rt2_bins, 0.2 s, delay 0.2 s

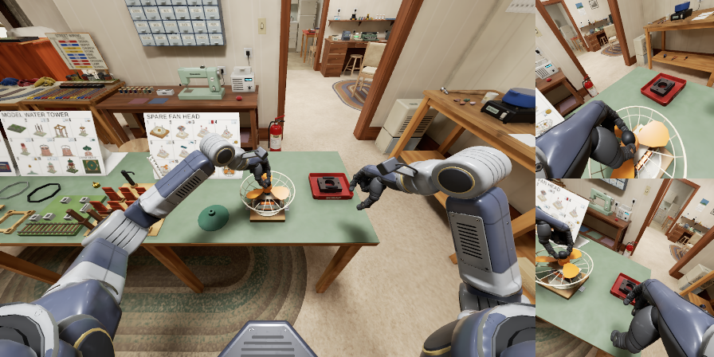R 425 -254 221, 0 26 -97, 100 0 0, 32, tips 15 14 124, 15 79 125, 6 43 74, -10 40 66, -22 39 59. L 546 -2 159, -12 -32 -94, -93 36 0, 11, tips 16 -28 124, 15 -63 125, 7 -45 63, -10 -43 57, -22 -42 51. Base. Head 0 45. Camera 106 -9 610, 71 1 -70, 0 -100 -1

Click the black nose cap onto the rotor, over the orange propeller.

0 128 128 128 128 128 128 171 128 128 128 128 128 128 128 128 128 128 128 128 128 128 128 128 128 132 128 128 128 255 128 126 127 128 131 127 128 128 128 128 128 128 128 128 127 128 128 128 128 128
